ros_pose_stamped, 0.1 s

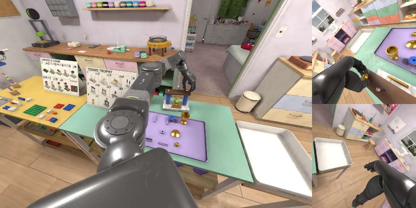R 457 -209 381, 0 0 -100, 100 0 0, 96, tips 15 -12 123, 21 106 124, 4 106 125, -13 107 122, -28 104 102. L 486 561 165, 0 0 -100, -45 89 0, 16, tips 15 -32 124, 24 -62 125, 6 -63 125, -10 -43 56, -22 -42 51. Base. Head 66 42. Camera 34 79 613, 29 67 -68, 91 -41 -1
right_pose: {position: {x: 0.4573, y: -0.2088, z: 0.3807}, orientation: {x: -0.707, y: -0.707, z: 0.001, w: 0.000}}
right_gripper: {position: 0.0960}
right_thumb: {thumb_x: 0.0150, thumb_y: -0.0120, thumb_z: 0.1231}
right_index: {index_x: 0.0211, index_y: 0.1056, index_z: 0.1242}
right_middle: {middle_x: 0.0040, middle_y: 0.1063, middle_z: 0.1253}
right_ring: {ring_x: -0.0125, ring_y: 0.1067, ring_z: 0.1216}
right_little: {little_x: -0.0281, little_y: 0.1044, little_z: 0.1022}
left_pose: {position: {x: 0.4859, y: 0.5609, z: 0.1652}, orientation: {x: 0.233, y: -0.972, z: 0.002, w: 0.001}}
left_gripper: {position: 0.0163}
left_thumb: {thumb_x: 0.0152, thumb_y: -0.0315, thumb_z: 0.1243}
left_index: {index_x: 0.0236, index_y: -0.0625, index_z: 0.1248}
left_middle: {middle_x: 0.0058, middle_y: -0.0632, middle_z: 0.1254}
left_ring: {ring_x: -0.0100, ring_y: -0.0432, ring_z: 0.0557}
left_little: {little_x: -0.0219, little_y: -0.0418, little_z: 0.0507}
base: {forward: 0.0000, left: 0.0000, turn_left: 0.000}
head: {pan: 1.147, tilt: 0.738}

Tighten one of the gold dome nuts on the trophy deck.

right_pose: {position: {x: 0.4573, y: -0.2090, z: 0.3806}, orientation: {x: -0.707, y: -0.707, z: 0.000, w: 0.000}}
right_thumb: {thumb_x: 0.0149, thumb_y: -0.0120, thumb_z: 0.1231}
left_pose: {position: {x: 0.4867, y: 0.5611, z: 0.1676}, orientation: {x: 0.254, y: -0.967, z: 0.002, w: 0.001}}
left_gripper: {position: 0.0012}
left_thumb: {thumb_x: 0.0147, thumb_y: -0.0390, thumb_z: 0.1223}
left_index: {index_x: 0.0231, index_y: -0.0600, index_z: 0.1238}
left_middle: {middle_x: 0.0058, middle_y: -0.0592, middle_z: 0.1239}
left_ring: {ring_x: -0.0101, ring_y: -0.0429, ring_z: 0.0558}
left_little: {little_x: -0.0213, little_y: -0.0415, little_z: 0.0513}
